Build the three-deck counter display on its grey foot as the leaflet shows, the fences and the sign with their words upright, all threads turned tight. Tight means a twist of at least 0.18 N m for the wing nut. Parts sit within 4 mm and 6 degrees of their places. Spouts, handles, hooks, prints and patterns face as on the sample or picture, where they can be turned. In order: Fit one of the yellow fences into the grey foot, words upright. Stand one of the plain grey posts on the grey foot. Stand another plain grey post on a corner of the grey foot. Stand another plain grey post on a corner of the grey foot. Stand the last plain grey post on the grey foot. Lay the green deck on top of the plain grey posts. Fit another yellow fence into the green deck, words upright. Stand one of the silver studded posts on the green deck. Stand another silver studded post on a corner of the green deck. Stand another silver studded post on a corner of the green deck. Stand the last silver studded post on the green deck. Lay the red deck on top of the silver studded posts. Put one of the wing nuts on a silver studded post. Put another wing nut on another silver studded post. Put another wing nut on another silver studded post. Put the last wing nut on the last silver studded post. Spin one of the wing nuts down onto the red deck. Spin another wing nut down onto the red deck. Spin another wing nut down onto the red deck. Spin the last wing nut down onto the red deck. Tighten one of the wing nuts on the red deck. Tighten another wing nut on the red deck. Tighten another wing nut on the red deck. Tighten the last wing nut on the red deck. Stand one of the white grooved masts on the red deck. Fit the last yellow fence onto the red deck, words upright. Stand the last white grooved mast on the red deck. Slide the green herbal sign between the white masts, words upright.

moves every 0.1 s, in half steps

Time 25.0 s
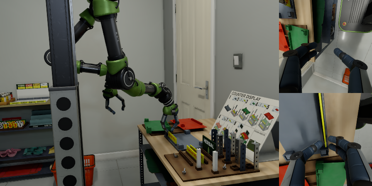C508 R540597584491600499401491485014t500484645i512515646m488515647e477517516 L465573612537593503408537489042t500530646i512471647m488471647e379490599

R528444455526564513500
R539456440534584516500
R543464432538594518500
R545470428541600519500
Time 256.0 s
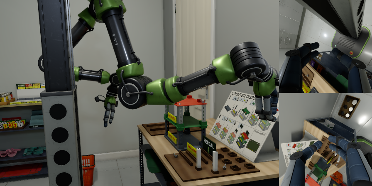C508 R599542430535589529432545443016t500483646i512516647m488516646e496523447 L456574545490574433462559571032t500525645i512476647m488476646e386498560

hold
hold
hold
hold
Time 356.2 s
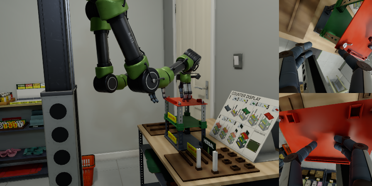C508 R559550572498599516517516403042t500470645i512529647m488529647e503518489 L529556606526590465554456428065t500541646i512459647m488459646e454527570

L504500515
L507500515
L508500514
L510500512
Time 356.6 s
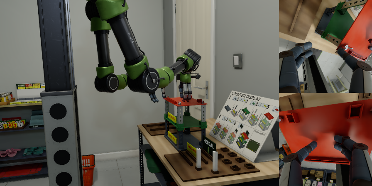C508 R559550572498599516517516403042t500470645i512529647m488529647e503518489 L529556609526590465554456428063t500539645i512459647m488459646e456527572

L512500511t500501500
L511500507
Rm500512502 L508500504
Lt500502501
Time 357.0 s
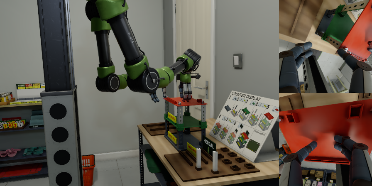C508 R559550572498599516517516403042t500470645i512529647m488529646e503518489 L531556610526590465554456428063t500539645i512459647m488459646e457527574

Lt500503501
Rm500512503
Lt500503500
L502500499
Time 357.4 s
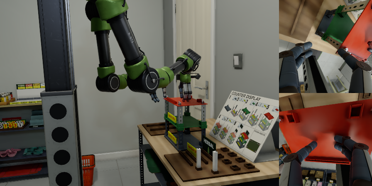C508 R559551572498599516517516403042t500470645i512529646m488529646e503518488 L531556610526590465554456428064t500540646i512459647m488459646e457527574

L497500497t500503500
Rm500511503 L493500498
L489498496500498500500t500503500
L489494496t500500499
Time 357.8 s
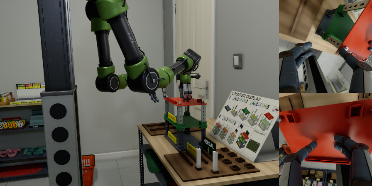C508 R559551572498599516517516403042t500470645i512529646m488529646e503518488 L530556610526590465554456428067t500543646i512459647m488459646e456527573

L492482496t500499500
L497466497
L504446499502498499500
L507436499500496497500
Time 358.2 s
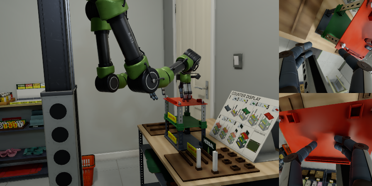C508 R559551572498599516517516403042t500470645i512529646m488529646e503518488 L529551610527590466555456428066t500542646i512459647m488459646e456527573

L504452489499498498500
Ri500508503m500511504 L498484478498502501500
L497524477
L497552487
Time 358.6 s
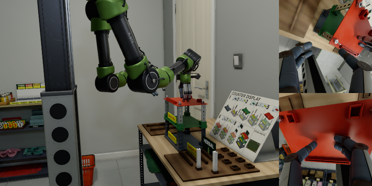C508 R559550572498599516517516403042t500470645i512529647m488529647e503518488 L529546607527590465555456429066t500542646i512459647m488459646e456527572

L501560494
L502552499
Rm500512503 L502532499
Ri500509502 L502516499
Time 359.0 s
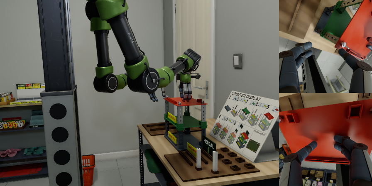C508 R559550572498599516517516403041t500470645i512529647m488529647e503518489 L529555607527590465554456429066t500542646i512459647m488459646e454527570

hold
hold
hold
L501500502
L502502506500502500500
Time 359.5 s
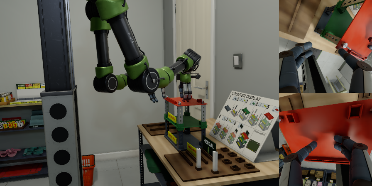C508 R559550572498599516517516403041t500470645i512529647m488529647e503518489 L529556607527590465554456428066t500542646i512459647m488459646e454527570

L505502509
Rm500513502 L507502512
L507500512
Ri500509501 L510500512
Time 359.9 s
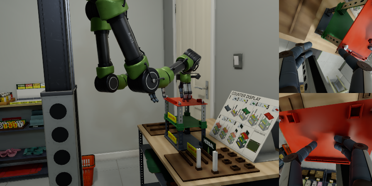C508 R559550572498599516517516403042t500470645i512529647m488529646e503518489 L529556609527590465554456428066t500542646i512459647m488459646e456527572

L510500510
L512500508
Ri500509502m500512503 L512500508
L513500507
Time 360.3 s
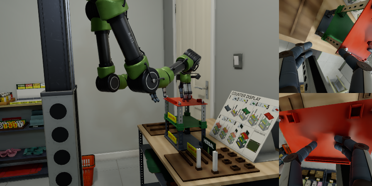C508 R559551572498599516517516403042t500470645i512529646m488529646e503518489 L531556610526590465554456428065t500542646i512459647m488459646e457527574

L515500506
L517500502
L518502501
Ri500508503m500512504 L517502499
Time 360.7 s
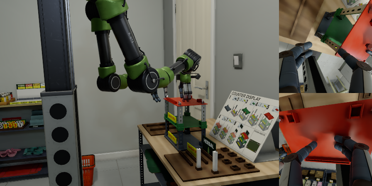C508 R559551572498599516517516403042t500470645i512530646m488530646e503518489 L533556611527590465554456428064t500540646i512459647m488459646e458527575

L517502496
L515500493
L517500492t500503499
L515500490t500505500
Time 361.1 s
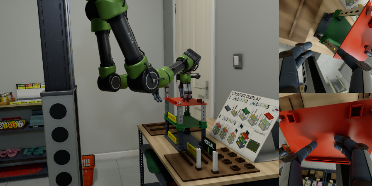C508 R559550572498599516517516403042t500470645i512530647m488530647e503518489 L535556611527590465553456428061t500537645i512459647m488459646e459527576

Rm500511503 L516500487t500506500
L514500486t500508500
Ri500507502 L513500484t500509500
L512502483t500510500
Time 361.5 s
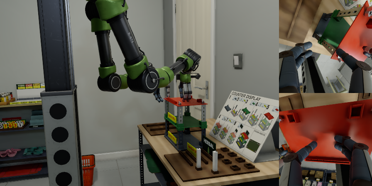C508 R559550572498599515518516403043t500470645i512530647m488530647e503518489 L537556609527590465553456428059t500535644i512459647m488459646e459527576

L503500497t500512501
Ri500506502m500510503 Lt500514501
Lt500515501
Rm500509503 Lt500515501
Ri500505502 Lt500515500
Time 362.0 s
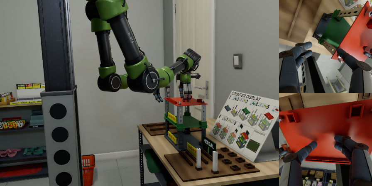C508 R559550572498599515517516403043t500470645i512530647m488530647e503518489 L537556610527590465554456428062t500538645i512459647m488459646e459527576

Lt500515500
Lt500516500
Rm500509503 L502498496
L500498500t500516500
L497496503t500516499
Ri500504501m500508503 L495494504t500516499
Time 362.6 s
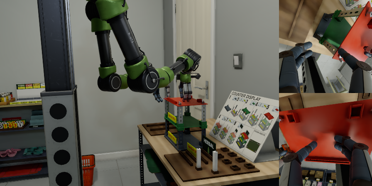C508 R559550572498599515517515403042t500470645i512530647m488530647e503518489 L536556610527590465554456428065t500542646i512459647m488459646e459527576

L497482503
L500466500
L514444499t500510499
L534426498500498497500t500508499
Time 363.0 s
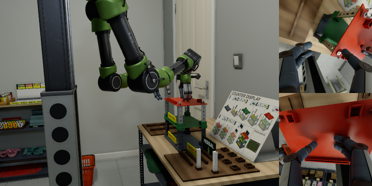C508 R559551572498599515517516403041t500470645i512529646m488528646e503518488 L536551611527590465554456428076t500553645i512459647m488459646e460527577

Rm500510503 L570428500t500493500
Ri500506502 L608444500499500498500t500488501
L640474498
Rm500511503 L653502495498502501500
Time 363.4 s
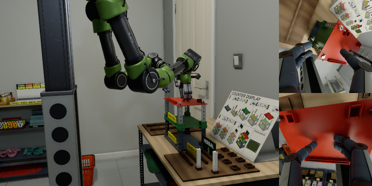C508 R559551572498599516517516403041t500470645i512528646m488528646e503518488 L551541611527590465554456428068t500545646i512459647m488459646e469525585

Ri500507502 L630534495500500503500t500497500
Rm500511503 L592562496
L547574498
Rm500511503 L519572498
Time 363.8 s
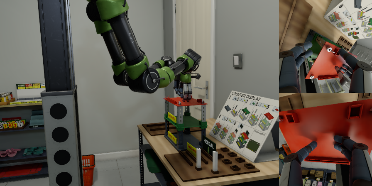C508 R559551572498599516517516403041t500470645i512529646m488528646e503518488 L569549610525590464554456428066t500542646i512459647m488459646e479521590

L504552499
Ri500507502
Rm500512503
hold
